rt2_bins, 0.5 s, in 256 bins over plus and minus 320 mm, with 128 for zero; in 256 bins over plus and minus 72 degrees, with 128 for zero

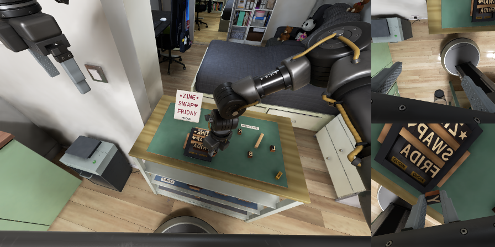R 440 -118 73, 0 0 -100, 60 -80 0, 25. L 409 270 450, 0 0 -100, -52 -86 0, 110. Camera 126 0 636, 64 1 -77, 1 -100 0

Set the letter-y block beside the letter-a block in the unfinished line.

0 147 162 125 127 128 186 224 128 128 128 128 128 128 0
